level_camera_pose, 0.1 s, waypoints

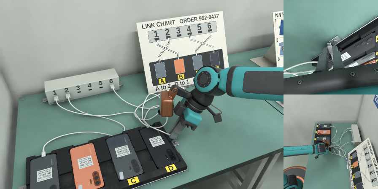R 108 587 531, -46 88 -14, -2 -17 -99, 11. Camera 1433, 0 62 79, 100 0 0
R527647383454588486498483401011

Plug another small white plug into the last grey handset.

R525640383454588486498483401000
